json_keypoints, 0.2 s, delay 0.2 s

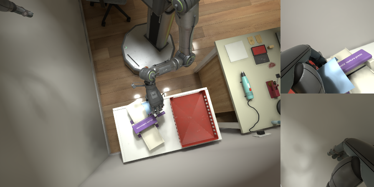R 707 68 891, 0 0 -100, 100 0 0, 114, tips 18 -13 147, 25 124 148, 5 125 149, -15 125 145, -33 123 122. L 497 506 197, 21 16 -96, -28 -94 -22, 77, tips 18 -6 148, 25 -98 149, 5 -102 149, -15 -95 145, -33 -97 130. Camera 615 543 1415, -10 -12 -99, -73 69 -1
{"right": {"points": [707.0, 68.6, 1010.7, 639.6, 68.3, 890.8, 773.8, 68.4, 890.5], "thumb": [17.7, -12.7, 147.0], "index": [25.1, 124.1, 148.4], "middle": [4.7, 124.6, 149.1], "ring": [-14.9, 125.1, 144.7], "little": [-33.4, 123.0, 122.4]}, "left": {"points": [471.2, 486.8, 312.9, 483.2, 460.7, 186.7, 510.0, 551.1, 207.6], "thumb": [18.0, -5.9, 148.0], "index": [24.9, -98.2, 149.2], "middle": [4.8, -102.3, 149.0], "ring": [-14.8, -95.1, 144.9], "little": [-33.0, -97.3, 129.9]}}

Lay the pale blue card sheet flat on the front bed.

{"right": {"points": [707.0, 68.8, 1010.6, 639.6, 68.5, 890.8, 773.8, 68.6, 890.5]}, "left": {"points": [550.9, 443.5, 259.9, 548.0, 404.9, 136.7, 571.1, 497.4, 144.2], "thumb": [17.7, -5.8, 148.0], "index": [24.9, -97.7, 149.1], "middle": [4.7, -102.9, 149.0], "ring": [-14.8, -94.6, 144.9], "little": [-32.9, -96.5, 129.9]}}
